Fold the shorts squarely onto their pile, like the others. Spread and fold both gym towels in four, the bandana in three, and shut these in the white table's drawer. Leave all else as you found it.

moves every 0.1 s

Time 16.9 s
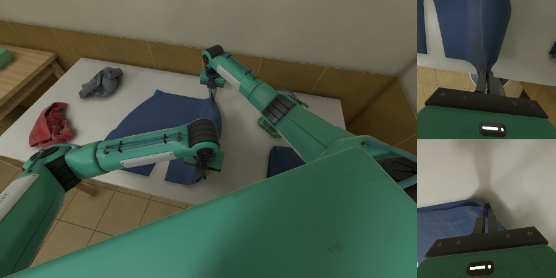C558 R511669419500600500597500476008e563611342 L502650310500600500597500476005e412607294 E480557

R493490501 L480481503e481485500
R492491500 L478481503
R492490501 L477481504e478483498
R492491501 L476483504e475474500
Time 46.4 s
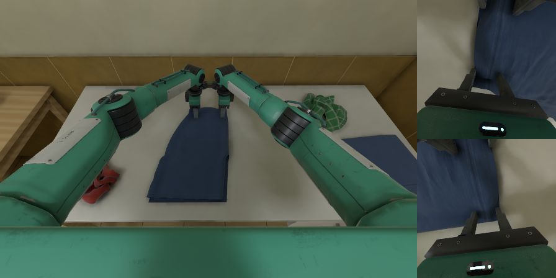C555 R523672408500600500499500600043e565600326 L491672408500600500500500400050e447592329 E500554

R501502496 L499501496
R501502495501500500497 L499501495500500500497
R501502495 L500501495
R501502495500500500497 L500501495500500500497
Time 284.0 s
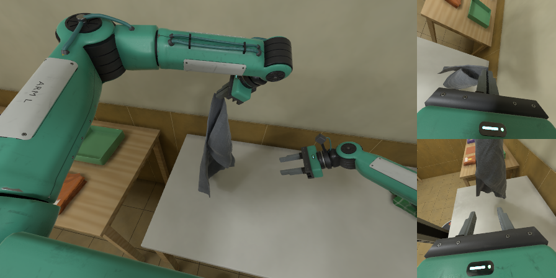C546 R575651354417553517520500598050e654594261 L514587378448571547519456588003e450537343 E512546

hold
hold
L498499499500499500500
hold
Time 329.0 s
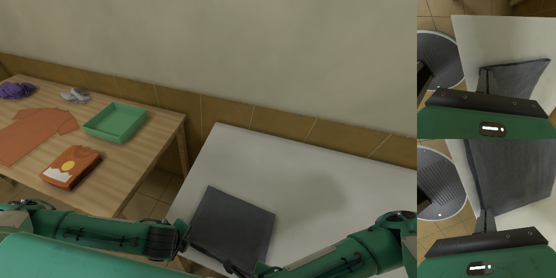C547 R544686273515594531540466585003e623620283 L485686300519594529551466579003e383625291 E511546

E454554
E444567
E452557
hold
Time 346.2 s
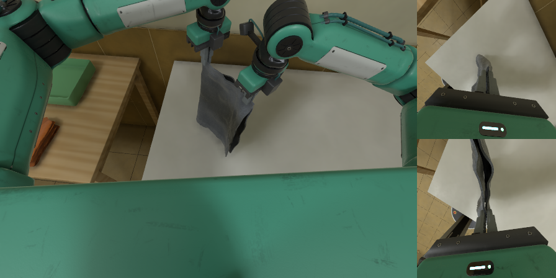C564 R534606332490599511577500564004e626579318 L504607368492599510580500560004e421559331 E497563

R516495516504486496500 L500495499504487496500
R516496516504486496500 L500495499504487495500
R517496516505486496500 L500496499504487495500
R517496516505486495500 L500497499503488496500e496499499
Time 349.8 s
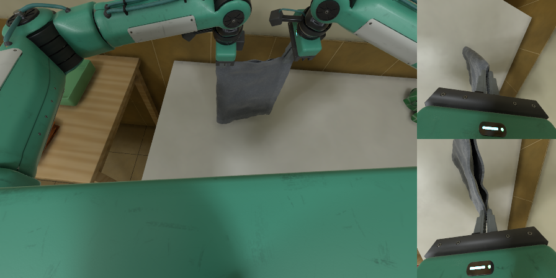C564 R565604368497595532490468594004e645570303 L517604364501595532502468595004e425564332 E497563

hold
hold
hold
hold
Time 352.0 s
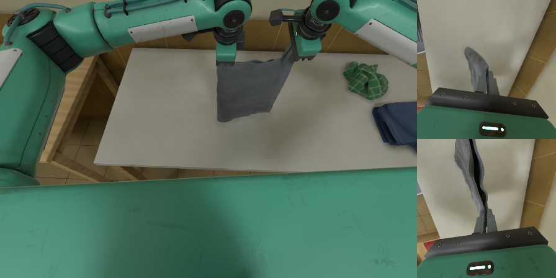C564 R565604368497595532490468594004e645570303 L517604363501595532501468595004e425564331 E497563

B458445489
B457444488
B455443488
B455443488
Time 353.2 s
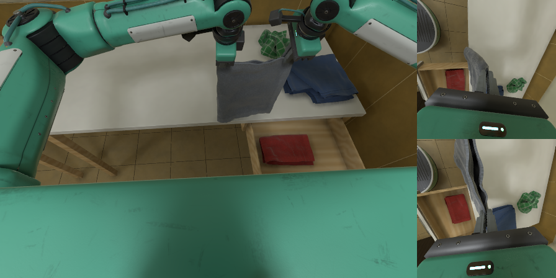C564 R565603368497595532490468594004e644570304 L517604364501595532501468595004e425564332 E497563

B462451490
B464453490
B466456491
B468460491
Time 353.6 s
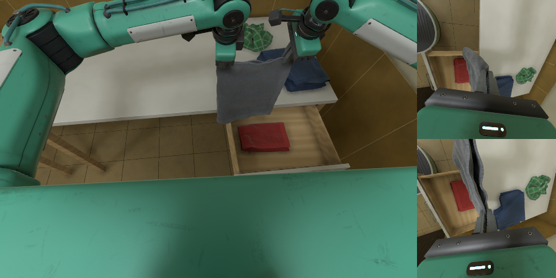C564 R565604369497595532490468594004e644570303 L517604364501595532501468595004e425564332 E497563

B472463492
B475467493
B477470494
B479474494
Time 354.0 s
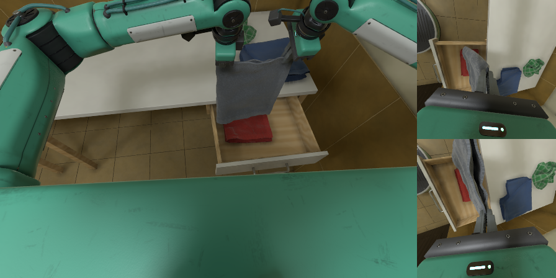C564 R565604369497595532490468594004e644570304 L517604364501595532501468595004e424564332 E497563

B483478495
B486482496
B490486498
B493491499
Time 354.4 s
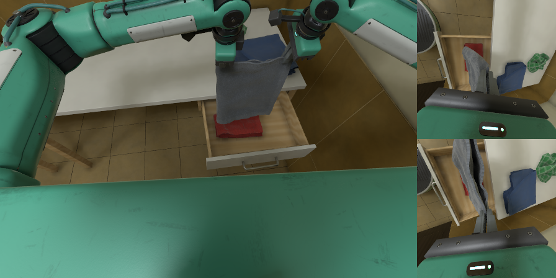C564 R565603369497595532490468594004e644570304 L517604364501595532501468595004e424564332 E497563

B496495499
hold
hold
hold
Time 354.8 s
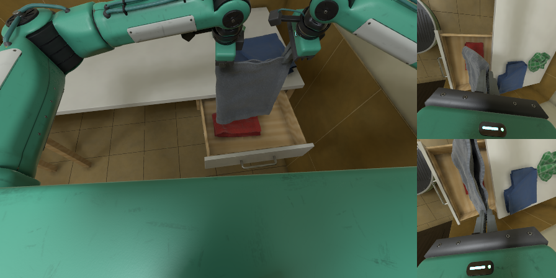C564 R565604369497595532490468594004e644570303 L517604364501595532501468595004e425564332 E497563

hold
hold
E499499
E485490
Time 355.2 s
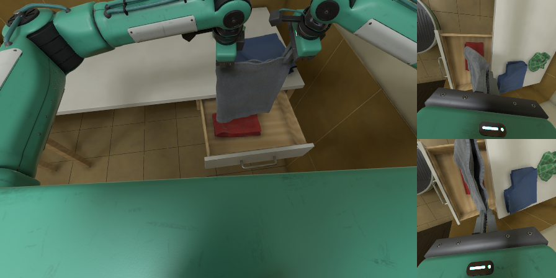C564 R565604368497595532490468594004e644570303 L517604364501595532501468595004e425564332 E497563

E460473
E438459
E434456
E452468
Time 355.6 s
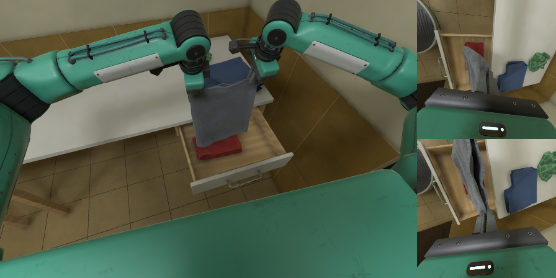C556 R536606376490595531470468590004e627572329 L490607361494595531481468593004e406566311 E485555

hold
hold
hold
hold
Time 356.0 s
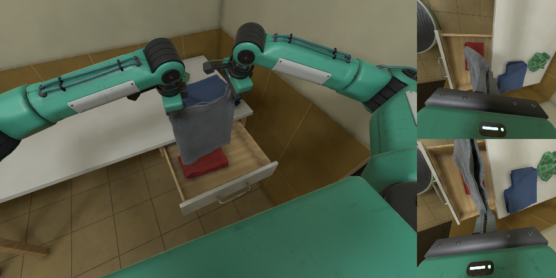C552 R523607377488595530463468587004e618573339 L478608359491595531473468591004e400567301 E480552

hold
hold
hold
R499501498 L499501498
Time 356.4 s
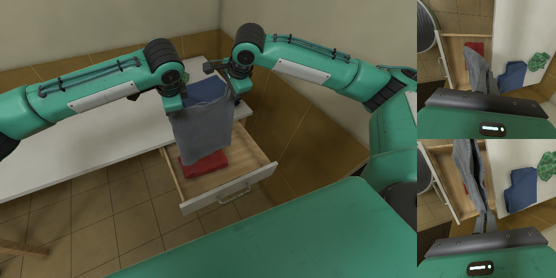C552 R523607378488595530463468587004e618573339 L478608359491595531473468591004e400567301 E480552

R499507498e498509501 L499507498e500509500
R499514499e498517501 L499515499e501517500
R500520499e499520500 L499521499e501521500
R500520499e499518500 L500520499e501520500
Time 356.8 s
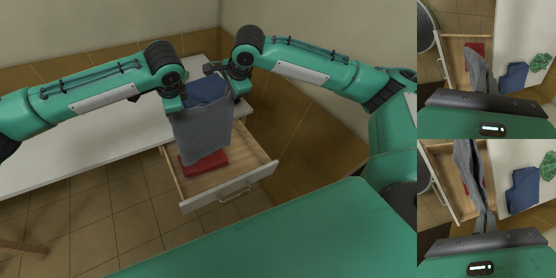C552 R523609378488595530462468587004e618574339 L478609359491595531473468591004e400568301 E480552

R500518498e499518501 L500517498e500518500
R499517498e498520501 L500517498e500519500
R499516498e498519501 L499517498e500519500
R499516499e499518501 L499516499e500518500
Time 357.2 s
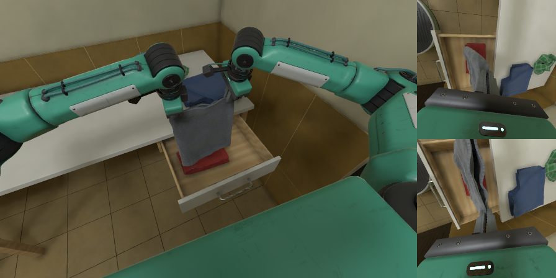C552 R522609378488595530462468587004e618575339 L478610359491595531473468591004e399569301 E480552

R500517499e499519501 L499516499e501518500
R500517498e499519501 L500517498e501519500
R499518498e498520501 L500518498e501520500
R499516498e498518501 L499516498e500518500
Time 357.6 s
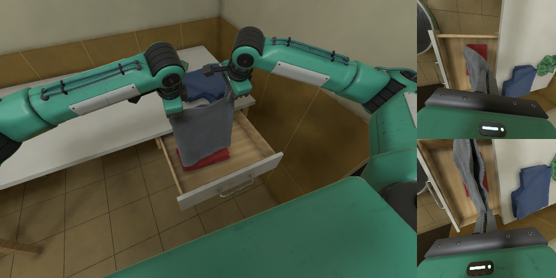C552 R522609378488595530463468587004e618575339 L478610359491595531473468591004e400569301 E480552

R499513499e498517501 L499514499e500517501
R500509499e498515502 L499509499e501514501
hold
hold
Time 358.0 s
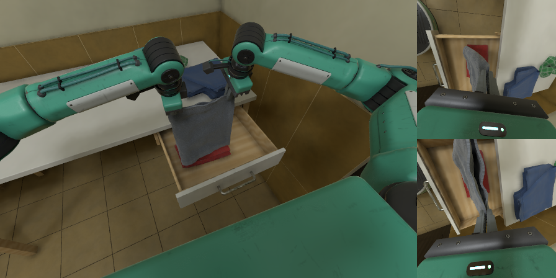C552 R523607378488595530462468587004e618573339 L478607359491595531473468591004e400567301 E480552

hold
hold
hold
hold
hold
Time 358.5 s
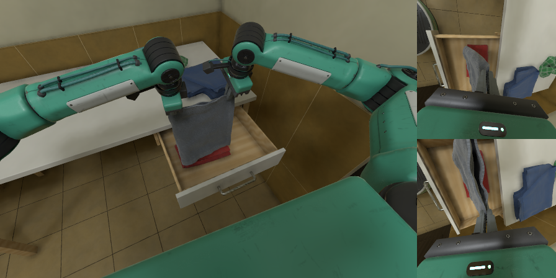C552 R523607378488595530463468587004e618573339 L478607359491595531473468591004e400567301 E480552

hold
hold
hold
hold
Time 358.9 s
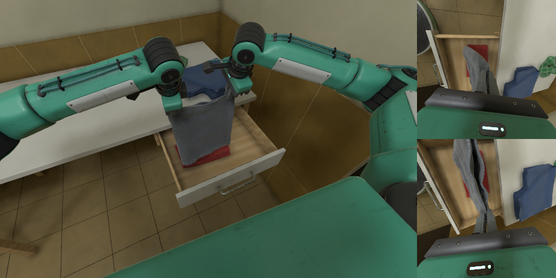C552 R523607378488595530463468587004e618573339 L478607359491595531473468591004e400567301 E480552

hold
R499500499 L500501499
R500502499 L500503499
R500505500 L500505500500500500500
R501508502499499500500 L501508500
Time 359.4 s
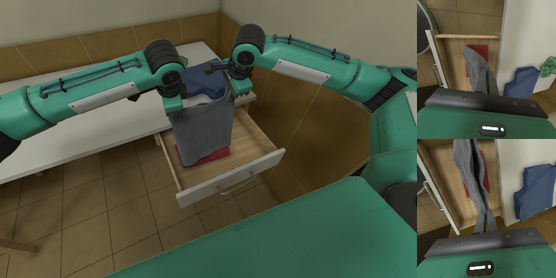C552 R523608378488595530463468587004e618574339 L478609359491595531473468591004e400568301 E480552

R501512503 L502511501499499500500
R501514504499499500500 L502514502
R501516505 L502515503499499500500
R500516506499499500500 L501516503499499500500
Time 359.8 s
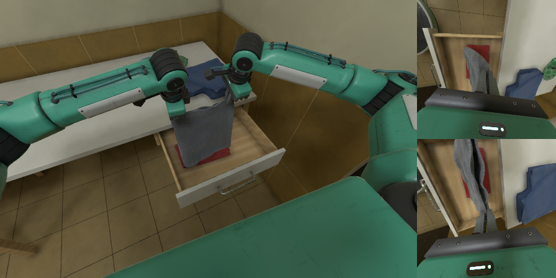C552 R523615380487595528461469587004e618576338 L479615361491595529472470591004e402571302 E480552

R499516507 L501516504499499500500
R498515507499499499500 L500515505499499499500
R497514508 L499514507e502504500
R496514510499500499500 L497514508499500499500e504504501
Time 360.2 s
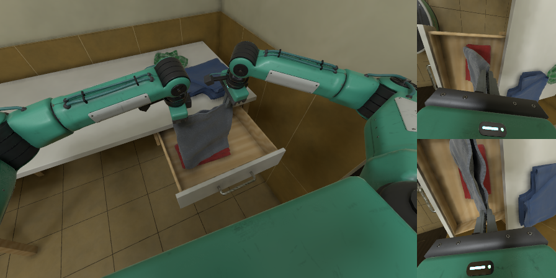C552 R523622384488596526459471587004e617579338 L479622363491596527470471591004e403575302 E480552

R495514511 L495513510
R493513511499500500500 L493513511499500500500
R492511512499500499500 L492512513499501500500
R492511513499501499500 L491512514499501499500
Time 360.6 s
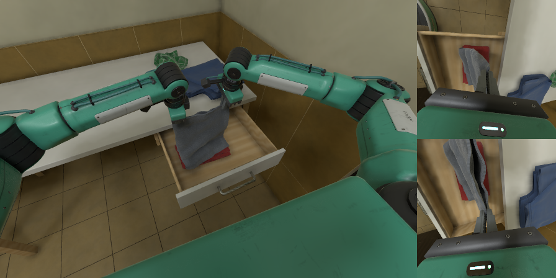C552 R520629390489596524459473587004e612582340 L477629369491596525470473592004e404578302 E480552

R491511513 L491512514499500499500
R492512513499500500500 L491512514499500499500
R493512513498500499500 L492512513499500500500
R493512513 L492512512499500500500
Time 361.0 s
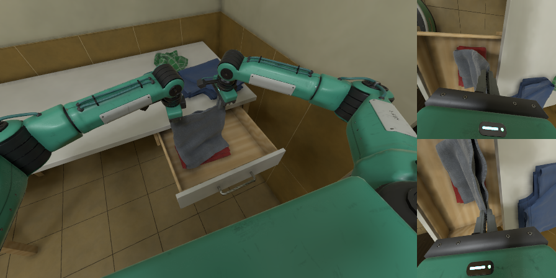C552 R517635396490597522459476588004e606584343 L473635376492597523470475592004e406580302 E480552

R493512512 L493513512499500500500
R493512511499500500500 L493513512499500499500
R494513512 L494512512499500499500e508502503
R493513512 L493512512
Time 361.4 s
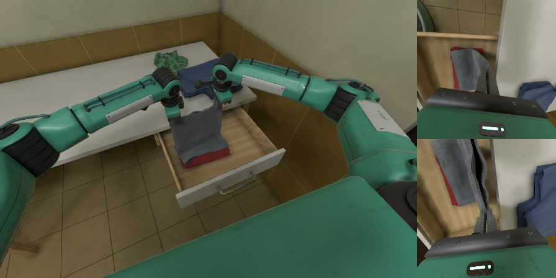C552 R514641402490597520459477588004e601587345 L470641382493597521470477593004e409582303 E480552

R493512512500500499500 L493512512499500500500
R494511512499500499500 L493513511
R494512512 L494513511
R493512512 L494513511
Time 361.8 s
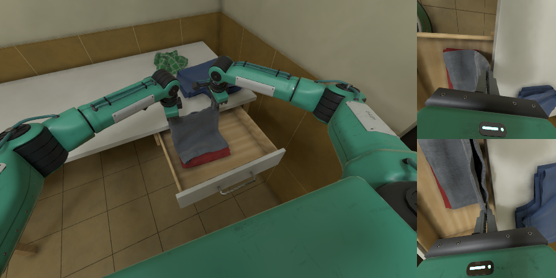C552 R511647408491598519459479588004e595589346 L468647387493598520470478593004e413584303 E480552

R494511511500500499500 L494511510499500500500
R495510509 L494509509499500499500
R496508507499500500500 L495508507
R496505505 L496506505
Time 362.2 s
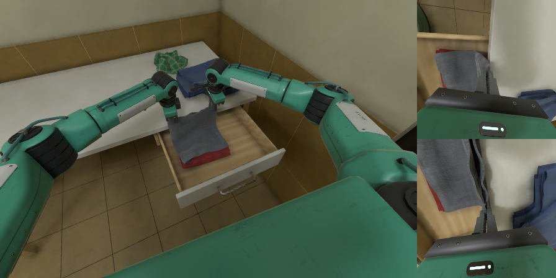C552 R509652412491598518458480589004e589591347 L465652392494598519469480593004e416586304 E480552

R497503503 L498503503
R499501501 L499501501
hold
L500500499499500500500
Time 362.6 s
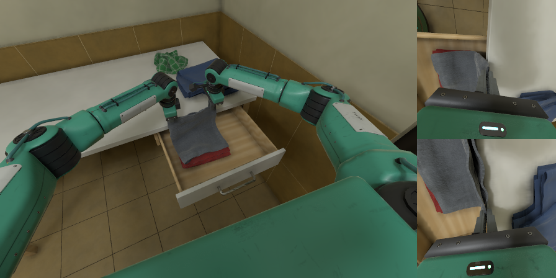C552 R509653414491598518458480589004e588591347 L465653393494598520469479593004e418587304 E480552

hold
hold
R499499499500500499500
hold
